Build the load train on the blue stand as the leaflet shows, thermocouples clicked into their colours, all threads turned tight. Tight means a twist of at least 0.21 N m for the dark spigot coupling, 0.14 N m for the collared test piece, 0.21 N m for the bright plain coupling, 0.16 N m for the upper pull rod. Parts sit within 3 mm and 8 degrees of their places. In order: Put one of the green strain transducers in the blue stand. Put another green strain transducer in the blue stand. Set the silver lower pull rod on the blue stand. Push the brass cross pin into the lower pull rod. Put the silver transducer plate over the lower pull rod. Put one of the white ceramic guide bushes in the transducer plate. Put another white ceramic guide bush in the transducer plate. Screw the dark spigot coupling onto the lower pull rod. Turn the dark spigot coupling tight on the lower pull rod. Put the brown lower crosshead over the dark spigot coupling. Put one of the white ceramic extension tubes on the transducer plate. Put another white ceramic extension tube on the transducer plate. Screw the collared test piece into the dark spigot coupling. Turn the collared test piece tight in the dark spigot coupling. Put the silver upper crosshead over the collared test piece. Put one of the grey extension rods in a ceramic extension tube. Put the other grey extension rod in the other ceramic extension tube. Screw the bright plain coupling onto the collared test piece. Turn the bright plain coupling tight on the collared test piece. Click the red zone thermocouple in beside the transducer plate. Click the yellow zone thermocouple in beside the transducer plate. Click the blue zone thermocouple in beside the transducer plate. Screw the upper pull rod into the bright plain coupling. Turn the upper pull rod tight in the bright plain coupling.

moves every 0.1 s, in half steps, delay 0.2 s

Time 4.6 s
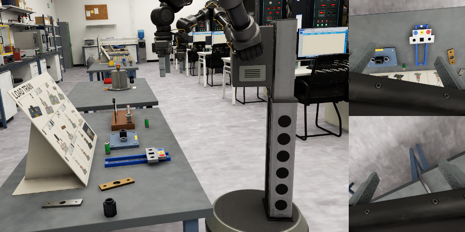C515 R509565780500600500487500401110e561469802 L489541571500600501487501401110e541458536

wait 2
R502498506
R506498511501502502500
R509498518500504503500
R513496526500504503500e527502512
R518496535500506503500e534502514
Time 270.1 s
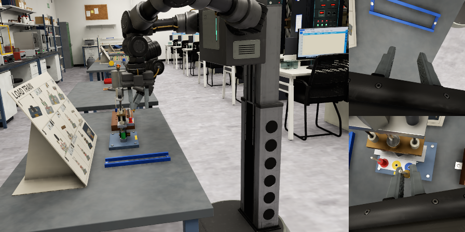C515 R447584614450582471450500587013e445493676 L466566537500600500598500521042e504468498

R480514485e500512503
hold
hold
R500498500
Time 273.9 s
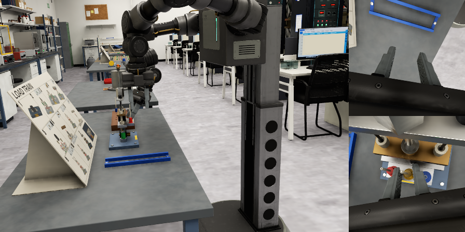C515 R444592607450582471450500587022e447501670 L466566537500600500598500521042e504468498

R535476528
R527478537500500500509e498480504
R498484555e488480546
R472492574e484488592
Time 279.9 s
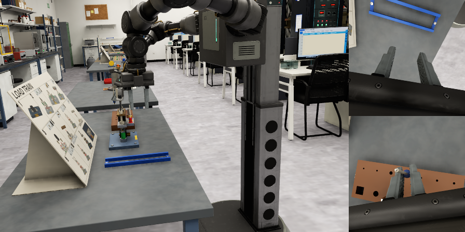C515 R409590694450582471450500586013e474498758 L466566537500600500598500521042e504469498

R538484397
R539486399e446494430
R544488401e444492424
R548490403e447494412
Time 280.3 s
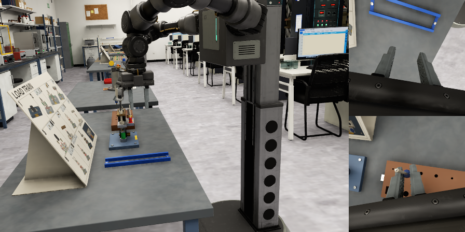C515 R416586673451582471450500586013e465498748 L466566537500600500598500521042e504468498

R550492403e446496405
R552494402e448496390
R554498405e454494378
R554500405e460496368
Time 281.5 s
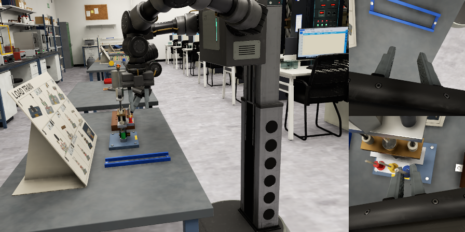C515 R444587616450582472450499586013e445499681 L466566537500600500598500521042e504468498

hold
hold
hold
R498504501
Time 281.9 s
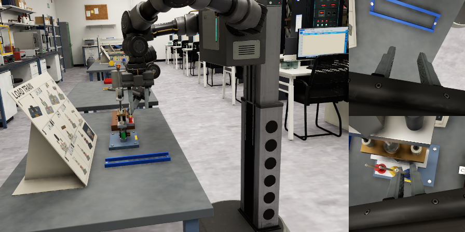C515 R443589615451582471450500586013e445501680 L466566537500600500598500521042e504468498

R496508501
R498512501
R500514500e502506499
R500514500
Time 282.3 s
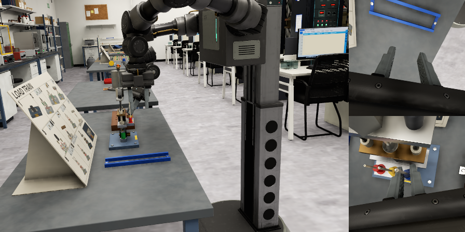C515 R443590615451582471450500586013e445502680 L466566537500600500598500521042e504468498

R500510500
R501510502
R500510500
R500506500
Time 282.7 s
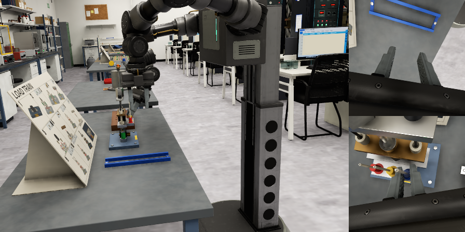C515 R443593615451582471449500586013e446503681 L466566537500600500598500521042e504468498

R500504500
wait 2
R500508500
R500512500
R500518500
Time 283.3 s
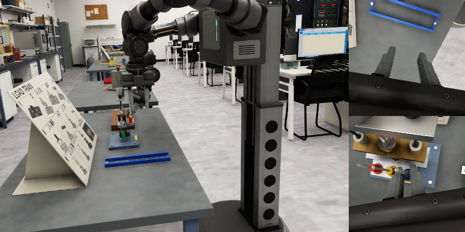C515 R443593615450582471450500586013e446504681 L466566537500600500598500521042e504468498

R500522500
hold
R499520498
hold
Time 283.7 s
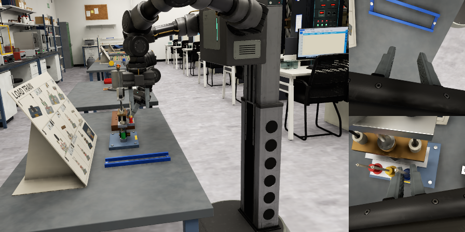C515 R443594615449581471450500586013e446505681 L466566537500600500598500521042e504468498

hold
R499510498
R499502498
R499496498
R499494498
R502494499
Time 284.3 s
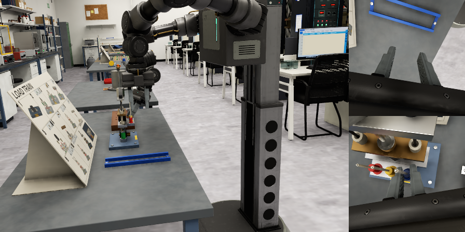C515 R443594615450581471450499586013e446505681 L466566537500600500598500521042e504468498

R502494499
hold
hold
R502494499498500501510
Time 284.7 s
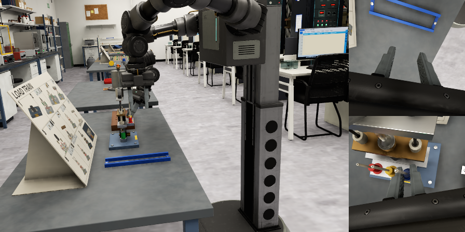C515 R442593615451582472450500586013e446504681 L466566537500600500598500521042e504468498

R503494500498500501508
hold
hold
R508496507
R525486516
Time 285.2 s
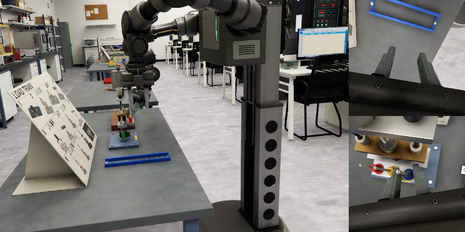C515 R443592615451582471450500586023e446504681 L466566537500600500598500521042e504468498

R538474528502498499500
R541470541503492497500
R523474561505482493514
R501480584510470487500
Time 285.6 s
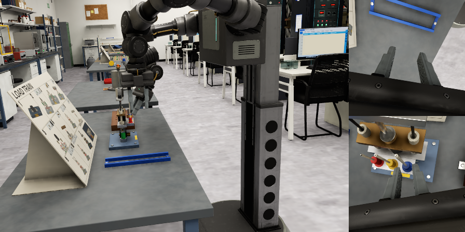C515 R447590618451582471449500586021e445502680 L466566537500600500598500521042e504468498

R482484602515460483500
R474486608518450481500e530468678
R471488608521444481500e539466651
R470492606522440482500e539462615
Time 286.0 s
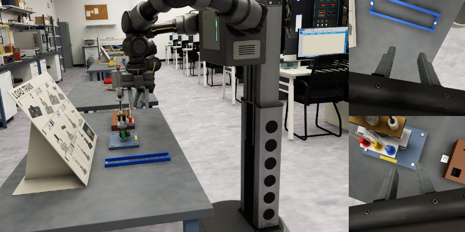C515 R450585631461587469437499577033e446497705 L466566537500600501598500521042e504468498

R467498606523440484500
R462504610527440486500
R461510611530440489500
R458518611529442495500
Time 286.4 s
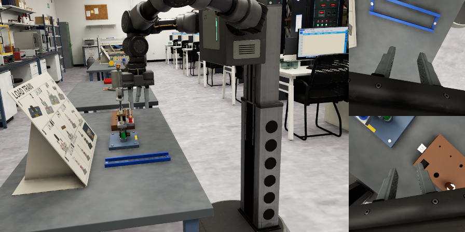C515 R443584656487595473409499542035e454490730 L466566537500600500598500521042e504468498

R461530601527448499500
R465542587523456500500
R473550563518466501500
R484552538514476502500e494534489 Le502500499
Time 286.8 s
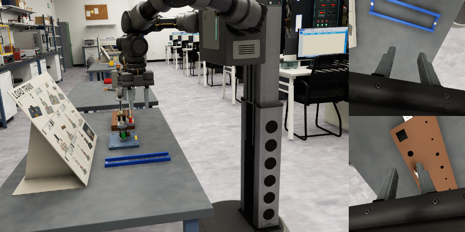C515 R434587678500599490400500502035e456487734 L466566537500600500598500521042e504468498

R494540518510486502500
R499518506504494502500
R500502500
hold
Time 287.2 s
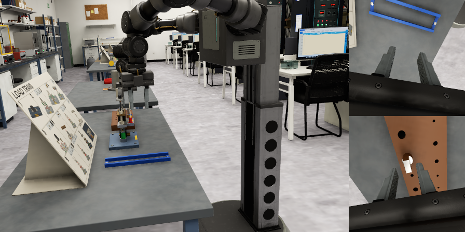C515 R431597688501600500401501483035e455493732 L466566537500600500598500521042e504468498

hold
R499520498
R499538498500502500500
R502542499
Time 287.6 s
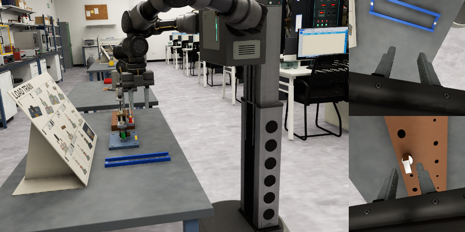C515 R431597688500600500402500483035e454493732 L466566537500600500598500521042e504468498

R502532499
R500520500
R500512500
hold
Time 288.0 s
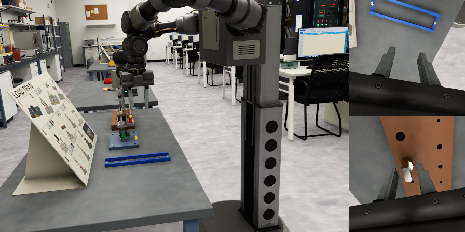C515 R431605687500600500401500484035e454498730 L466566537500600500598500521042e504468498

R500502500
R500500500500500500465
hold
hold
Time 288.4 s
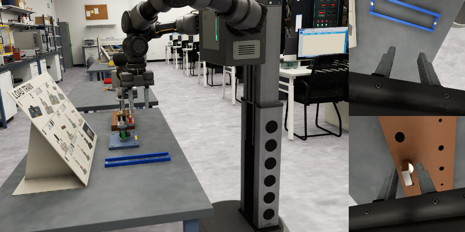C515 R431607688500600500401500483035e454499729 L466566537500600500598500521042e504468498

hold
hold
hold
hold
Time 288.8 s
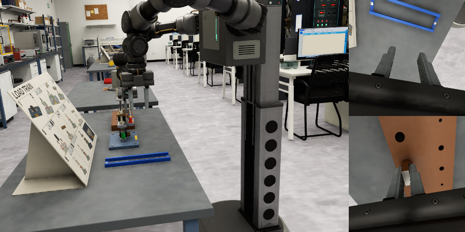C515 R431607688500600500401500483012e454499729 L466566537500600500598500521042e504468498

hold
R500482500
R500460500
R501430494
R503408488
R503394472
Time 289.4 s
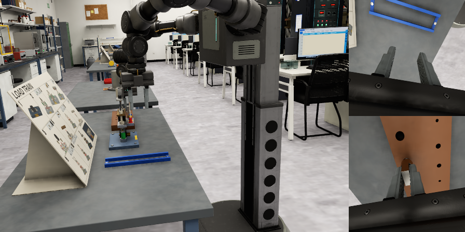C515 R431601688500600500401500483012e454496730 L466566537500600500598500521042e504468498

R503396456
R504402441e488438463
R505408429e486436454
R507416420
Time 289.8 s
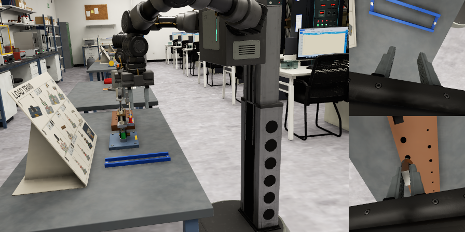C515 R431580681500600500401500484012e454485730 L466566537500600500598500521042e504468498

R507422413
R507430410e487444423
R506436405e492438417
R508440401e495446411
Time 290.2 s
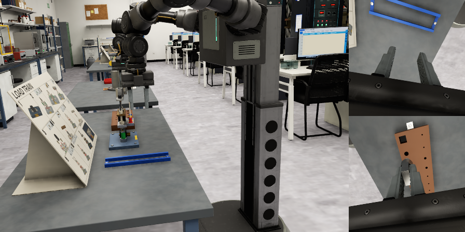C515 R432564664500600500401500484012e451473719 L466566537500600500598500521042e504468498

R508446398e497460413
R509450396e500464408
R507454394e509456400
R507460394e515460398
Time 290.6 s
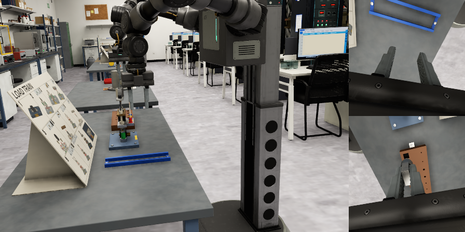C515 R433553646500600501401500484012e450462701 L466566537500600500598500521042e504468498

R508464391498498501500
R509474396
R506482405
R505498427
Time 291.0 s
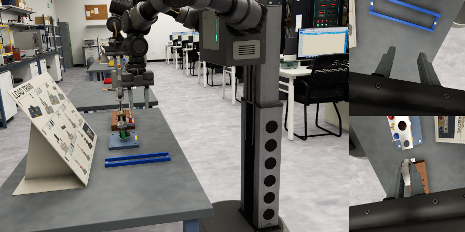C515 R435544621500600500401500483012e452455680 L466566537500600500598500521042e504468498

R503508449
R503510475
hold
hold
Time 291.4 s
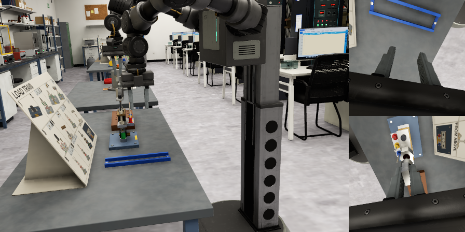C515 R436543607500600500402500483012e455456664 L466566537500600500598500521042e504468498

hold
R500498500
R500502500
R502510499
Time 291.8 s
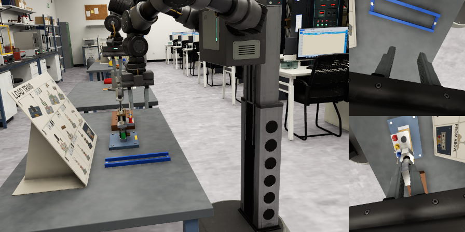C515 R436544607500600500402500483012e455457663 L466566537500600500598500521042e504468498

R500516500
R500516500
R501516502
R501516502
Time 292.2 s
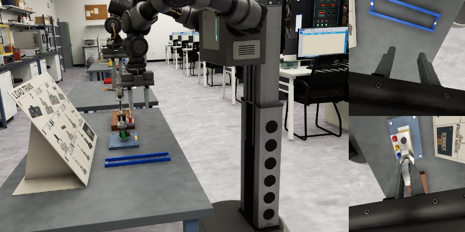C515 R436546606500600500402500483012e454458663 L466566537500600500598500521042e504468498

R500512500
hold
hold
R500502500500500500500
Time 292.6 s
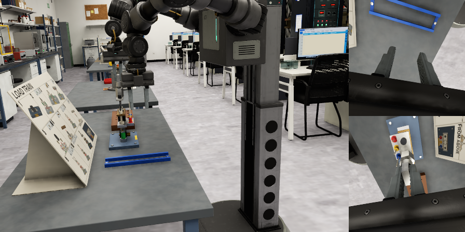C515 R436549606500600500402500483012e454460663 L466566537500600500598500521042e504468498

hold
R500502500500508500500
R500500500500548500500
R500500500500592500500e498504501
R500500500500616500500e498502501
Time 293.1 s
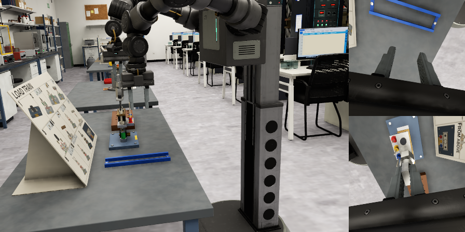C515 R436549606500600500401500485012e454460662 L466566537500600500598500521042e504468498

R500500500500620500500e500500500
R501500502500622500500e500500500
R500500500500622500500e500500500
R500500500500622500500e502498499
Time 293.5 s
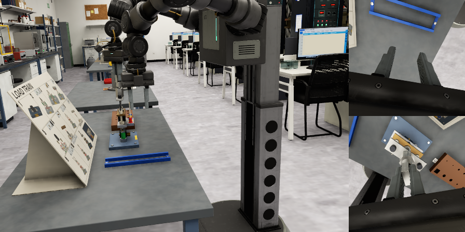C515 R436549606500600500417500555012e453461663 L466566537500600500598500521042e504468498

R500500500500620500500e500502500
R503500500500622500500e500500500
R503500500500622500500e500500500
R500500500500622500500e502498499
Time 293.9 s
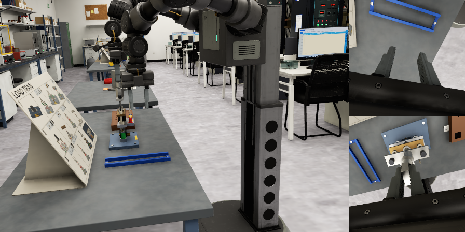C515 R436549606500600500499500600012e453461662 L466566537500600500598500521042e504468498

R500500500500620500500e502498499
R500500500500620500500e499502498
R502500499500622500500e500500500
R500500500500622500500e500500500
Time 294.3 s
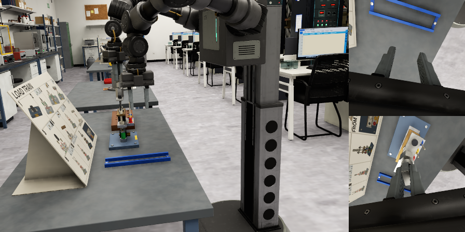C515 R436549606500600500576500565012e453461662 L466566537500600500598500521042e504468498

R500500500500622500500e500500500
R500500500500620500500e498504501
R500500500500622500500e500502500
R500500500500622500500
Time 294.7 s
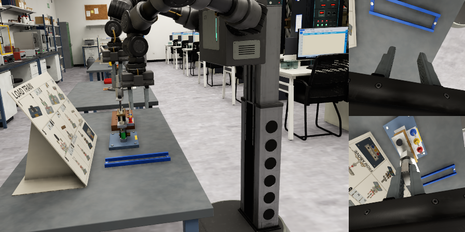C515 R436549607500600500599500483012e453461663 L466566537500600500598500521042e504468498

R502500499500618500500e498504501
R500500500500596500500
R500500500500570500500e500500500
R500500500500542500500
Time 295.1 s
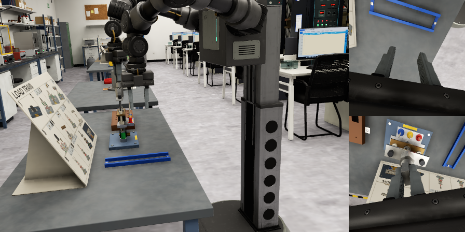C515 R436550606500600500554500416012e453462663 L466566537500600500598500521042e504468498

R500500500500520500526
hold
hold
hold
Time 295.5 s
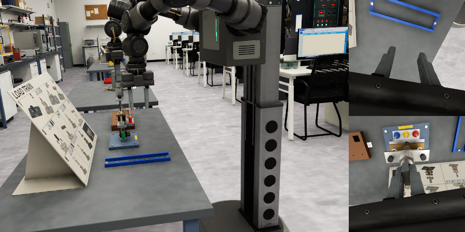C515 R436550606500600500530500405012e453463663 L466566537500600500598500521042e504468498

R503500500500492500500
R502500499500450500500
R500500500500404500500
R500500500500380500500e512472493
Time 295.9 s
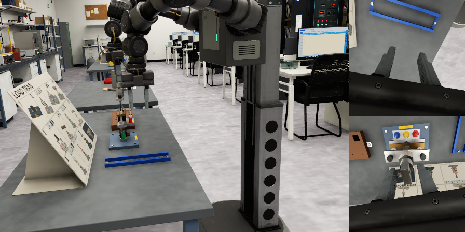C515 R436550606500600500535500406038e453463663 L466566537500600500598500521042e504468498

R501500502500376500500
R501498502500376500500
R501500502500376500500e515470490
R500500500500376500500
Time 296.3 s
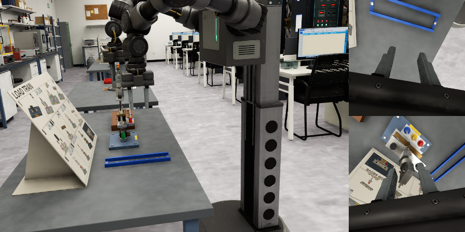C515 R436550606500600500588500453038e455458662 L466566537500600500598500521042e504468498

R500500500500376500500
R500498500500376500500
R500498500500376500500e509486492
R500500500500376500500e503496497
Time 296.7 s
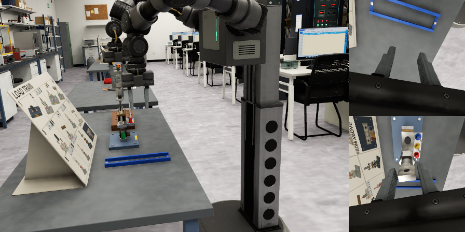C515 R436550606500600500587500550038e458453660 L466566537500600500598500521042e504468498

R500500500500376500500e498502501
R498500501500376500500e500500500
R500500500500376500500e500500500
R501500502500376500500e500500500
